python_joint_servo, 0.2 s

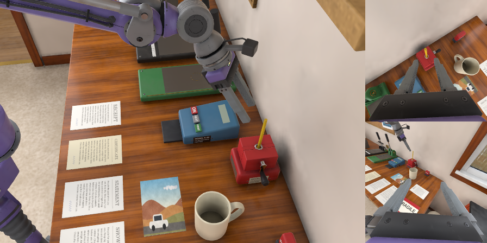R joints 11 12 105 74 82 76, 513 -55 333, 28 91 -32, 96 -25 14, 80. L joints 41 17 103 21 54 150, 489 548 220, 52 16 -84, 29 -96 0, 42. Torso joints 286. Camera 690 49 783, -40 52 -76, 80 60 -1
right.servo_j([0.198, 0.207, 1.826, 1.285, 1.436, 1.329])
right.gripper.move(0.080)
left.servo_j([0.715, 0.298, 1.804, 0.373, 0.950, 2.615])
left.gripper.move(0.042)
torso.move(0.286)

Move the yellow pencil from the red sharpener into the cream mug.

right.servo_j([0.199, 0.206, 1.826, 1.286, 1.437, 1.329])
left.servo_j([0.698, 0.348, 1.806, 0.355, 0.943, 2.641])
